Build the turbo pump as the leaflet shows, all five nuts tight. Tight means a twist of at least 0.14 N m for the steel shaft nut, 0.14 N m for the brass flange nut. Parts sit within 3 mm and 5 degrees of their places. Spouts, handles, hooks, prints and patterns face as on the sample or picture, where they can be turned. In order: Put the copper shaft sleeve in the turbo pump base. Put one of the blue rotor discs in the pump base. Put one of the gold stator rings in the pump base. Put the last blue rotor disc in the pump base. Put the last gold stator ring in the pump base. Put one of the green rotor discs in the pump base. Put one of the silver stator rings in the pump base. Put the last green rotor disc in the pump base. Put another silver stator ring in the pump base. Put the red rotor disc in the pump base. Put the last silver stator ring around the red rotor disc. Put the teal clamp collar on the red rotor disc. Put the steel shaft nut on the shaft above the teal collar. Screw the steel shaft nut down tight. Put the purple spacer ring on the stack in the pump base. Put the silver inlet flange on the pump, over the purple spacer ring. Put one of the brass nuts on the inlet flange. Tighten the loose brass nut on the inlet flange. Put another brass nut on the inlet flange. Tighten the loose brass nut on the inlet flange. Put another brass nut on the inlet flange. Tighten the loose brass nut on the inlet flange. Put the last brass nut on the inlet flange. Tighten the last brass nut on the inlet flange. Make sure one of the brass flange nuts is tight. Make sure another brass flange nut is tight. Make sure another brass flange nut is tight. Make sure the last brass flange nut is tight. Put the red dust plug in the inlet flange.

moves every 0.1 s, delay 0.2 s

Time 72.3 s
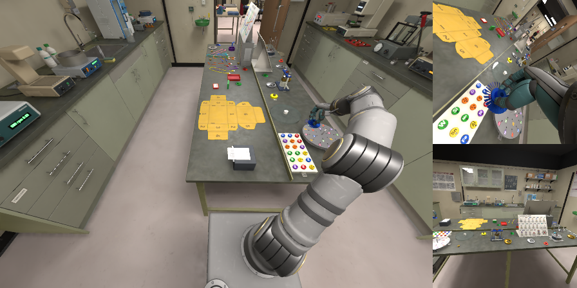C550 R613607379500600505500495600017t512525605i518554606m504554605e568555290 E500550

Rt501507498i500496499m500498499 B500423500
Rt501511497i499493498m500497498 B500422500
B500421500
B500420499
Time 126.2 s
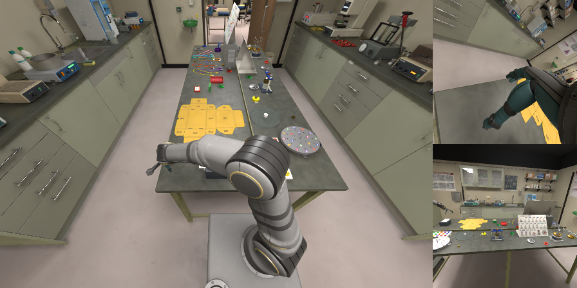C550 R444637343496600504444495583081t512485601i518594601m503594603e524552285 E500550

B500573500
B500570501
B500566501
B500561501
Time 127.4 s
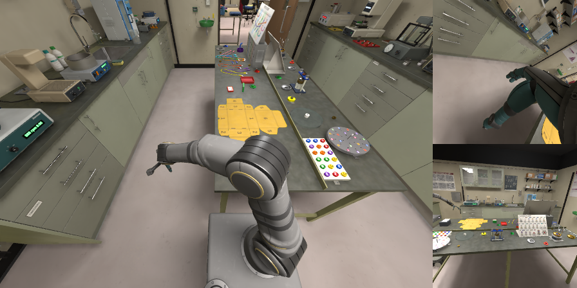C550 R444637343497600504444495583081t512485601i518594601m503594603e522551285 E500550

B500506500
B500504497
B500507491
B500513484
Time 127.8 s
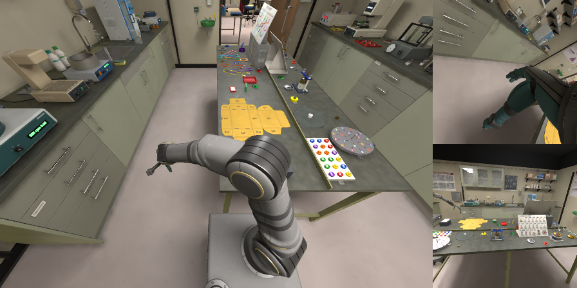C550 R444637343496600504444495583081t512485601i518594601m503594603e521551285 E500550

B500519476
B500524469
B501530462
B502535455
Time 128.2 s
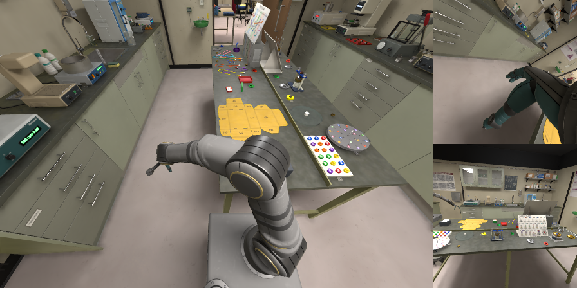C550 R444637343496600504444495583081t512485601i518594601m503594603e520552285 E500550

B502541448
B502546442
B503550437
B503554432
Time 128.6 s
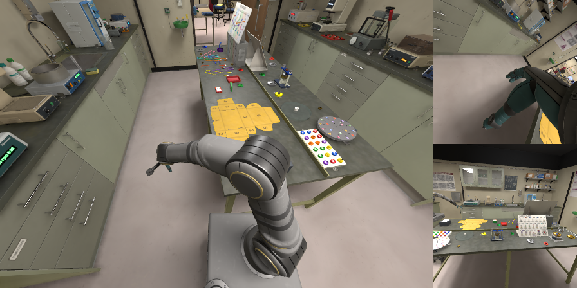C550 R444637343496600504444495583081t512485601i518594601m503594603e521552285 E500550

B504557427
B504561422
B505564419
B505567416
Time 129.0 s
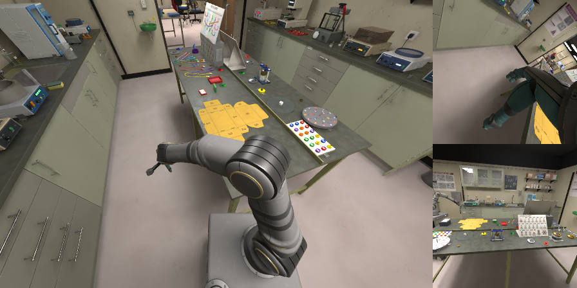C550 R444637344496600504444495583081t512485601i518594601m503594603e522552285 E500550

B506569413
B506570410
B506571409
B506571409
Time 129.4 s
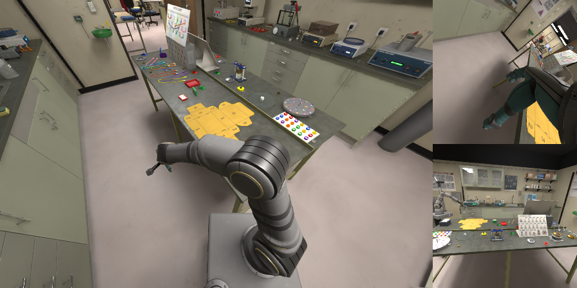C550 R444637344496600504444495583081t512485601i518594601m503594603e522552285 E500550

B506572409
B506571409
B506571410
B506569412
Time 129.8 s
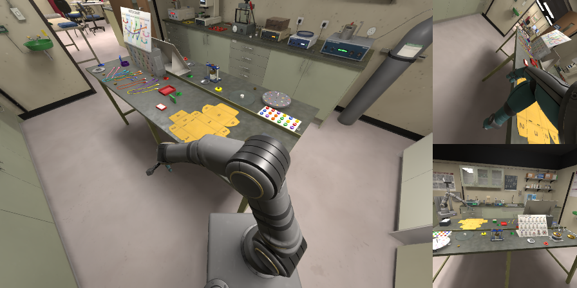C550 R444637344496600504444495583081t512485601i518594601m503594603e522552285 E500550

B505568414
B505565417
B504563420
B504559424
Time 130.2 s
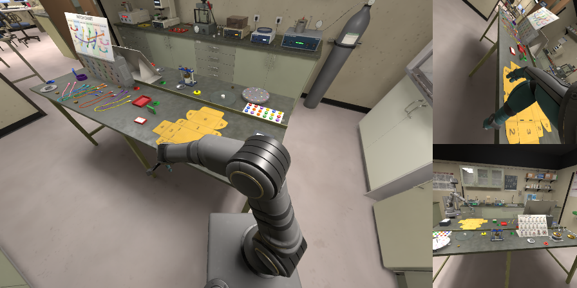C550 R444637343496600504444495583081t512485601i518594601m503594603e522552285 E500550

B504556429
B504552434
B503548440
B502542445
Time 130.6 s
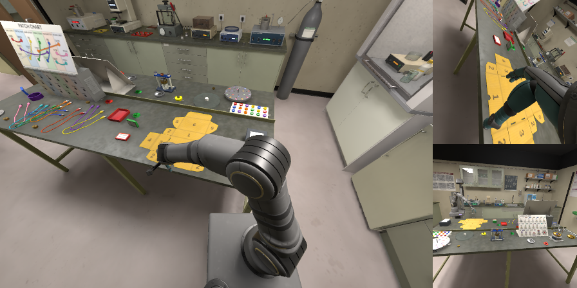C550 R444637343496600504444495583081t512485601i518594601m503594603e522552285 E500550

B501537452
B501533458
B501528465
B501522472
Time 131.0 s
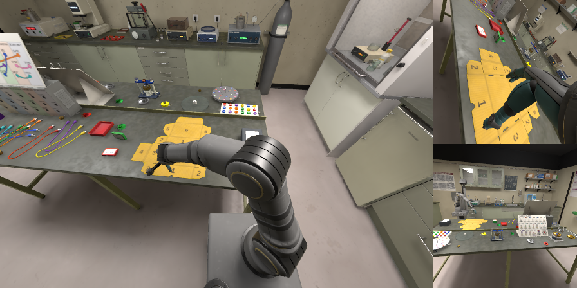C550 R444637343496600504444495583081t512485601i518594601m503594603e521552285 E500550

B500516480
B500510487
hold
hold
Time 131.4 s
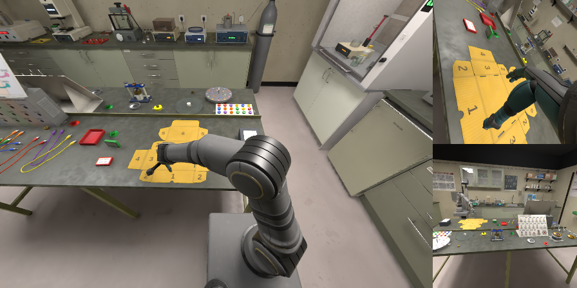C550 R444637343496600504444495583081t512485601i518594601m503594603e521551285 E500550

hold
hold
hold
B500501500
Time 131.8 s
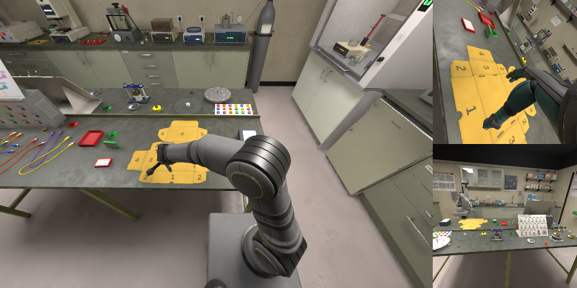C550 R444637343496600504444495583081t512485601i518594601m503594603e520552285 E500550

B500505500
B500512500
B500519500
B501526500
